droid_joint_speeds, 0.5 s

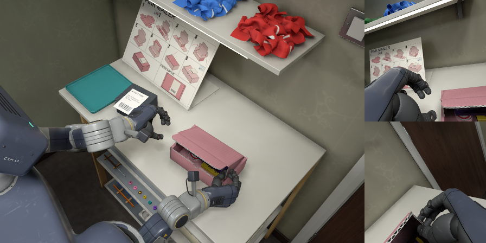R joints 65 -16 -64 121 -27 -40 86, 519 -198 88, 85 38 -37, 41 -91 1, 0, tips 14 39 124, 23 54 125, 6 53 125, -11 43 56, -22 41 51. L joints 2 49 -56 124 -12 -116 76, 451 13 191, 46 -26 -85, -86 -37 -35, 29, tips 15 -25 124, 24 -69 126, 6 -69 125, -10 -41 66, -21 -39 60. Torso joints 463. Base. Camera 14 -400 925, 52 40 -76, 65 -76 4

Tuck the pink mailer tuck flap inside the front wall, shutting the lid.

[0.00, 0.00, -0.01, 0.00, 0.00, 0.00, 0.00, 1.00, 0.000, 0.000, 0.000, 0.000, 0.000, 0.000, 0.000, 0.000, 0.000, 0.000, 0.000, 0.000, 0.000, 0.000, 0.000, -0.78, 0.10, 0.44, -0.67, -0.18, 0.06, -0.81, 0.70, 0.000, 0.000, 0.000, 0.000, 0.000, 0.000, 0.000, 0.000, 0.000, 0.000, 0.000, 0.000, 0.000, 0.000, 0.000, -0.001, 0.000, 0.000, 0.000]
